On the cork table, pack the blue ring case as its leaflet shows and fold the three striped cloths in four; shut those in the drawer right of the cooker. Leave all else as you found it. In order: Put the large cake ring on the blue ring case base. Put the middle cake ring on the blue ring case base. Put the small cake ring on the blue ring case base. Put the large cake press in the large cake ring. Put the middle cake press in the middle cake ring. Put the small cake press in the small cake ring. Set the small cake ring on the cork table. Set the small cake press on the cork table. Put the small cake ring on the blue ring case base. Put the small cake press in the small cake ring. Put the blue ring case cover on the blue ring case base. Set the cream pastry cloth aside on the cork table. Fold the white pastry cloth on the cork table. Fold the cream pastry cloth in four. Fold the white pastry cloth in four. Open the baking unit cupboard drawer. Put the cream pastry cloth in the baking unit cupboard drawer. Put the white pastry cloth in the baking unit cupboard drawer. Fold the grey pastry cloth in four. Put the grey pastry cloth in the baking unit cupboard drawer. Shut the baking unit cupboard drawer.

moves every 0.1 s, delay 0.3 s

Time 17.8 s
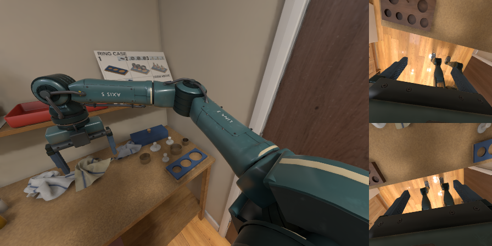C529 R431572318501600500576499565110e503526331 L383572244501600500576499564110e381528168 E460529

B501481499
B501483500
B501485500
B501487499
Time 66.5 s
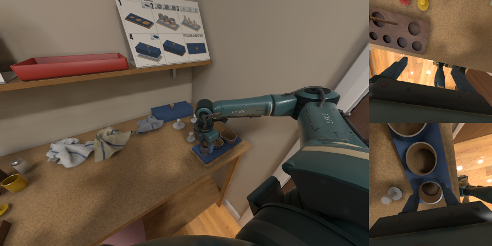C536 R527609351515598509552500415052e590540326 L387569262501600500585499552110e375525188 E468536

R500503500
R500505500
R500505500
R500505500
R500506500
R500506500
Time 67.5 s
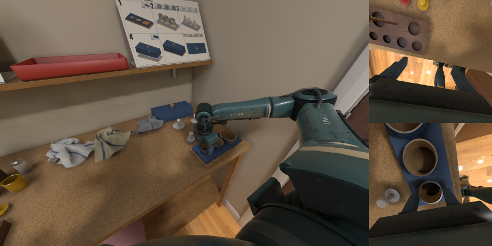C536 R527613351515598509552500415052e590541326 L387569262501600500585499552110e375525188 E468536

hold
R500500500500500500518
hold
hold
hold
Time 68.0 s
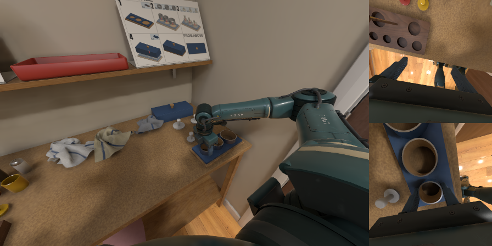C536 R527614351515598509552500415053e590541326 L387569262501600500585499552110e375525188 E468536

hold
hold
R500492500
R500485500
R500481500
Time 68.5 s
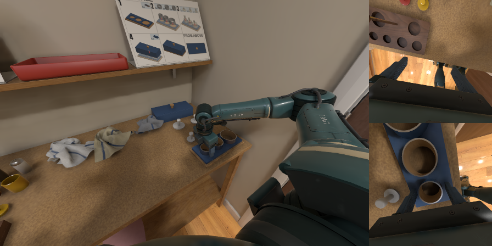C536 R527614351515598509552500415070e590541326 L387569262501600500585499552110e375525188 E468536

R500482500
R500482500
R500482500
R499483502
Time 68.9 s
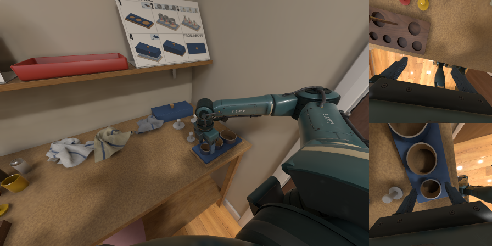C536 R527606351515598509552500415070e591540326 L387569262501600500585499552110e375525188 E468536

R498486504500499500500
R496490508501493500500e496494502
R494493511503486499497e497494502
R491496514504483499500e493496504
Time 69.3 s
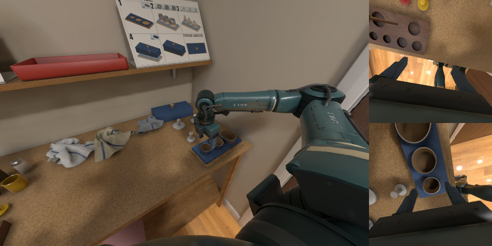C536 R526599352515598509553500415070e591538326 L387569262501600500585499552110e375525188 E468536

R490498516503483499500
R490498517503483500500
R490498517504482500500
R490498517504482499500
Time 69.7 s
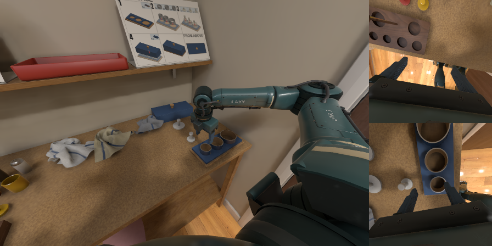C536 R523597357513598516570502429067e588536327 L387569262501600500585499552110e375525188 E468536

R490498517503483499497
R490499517503483499500
R489499516504482499500
R489498516504482500500
